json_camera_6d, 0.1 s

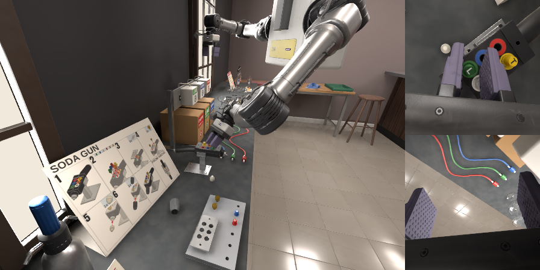R 48 -491 1139, -5 92 39, -57 -35 75, 94. L 43 36 829, -58 81 3, -49 -38 79, 22. Base. Camera 549, 1 -91 -42
{"right": {"position": [0.048, -0.491, 1.139], "rotation": [-0.821, 0.186, -0.539, -0.568, -0.347, 0.746], "gripper": 0.094}, "left": {"position": [0.043, 0.036, 0.829], "rotation": [-0.652, -0.441, -0.617, -0.488, -0.379, 0.786], "gripper": 0.022}, "base": [0.000, 0.000, 0.000]}

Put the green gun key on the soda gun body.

{"right": {"position": [0.048, -0.491, 1.139], "rotation": [-0.821, 0.186, -0.539, -0.568, -0.347, 0.746], "gripper": 0.094}, "left": {"position": [0.042, 0.035, 0.829], "rotation": [-0.652, -0.441, -0.617, -0.488, -0.379, 0.787], "gripper": 0.027}, "base": [0.000, 0.000, 0.000]}
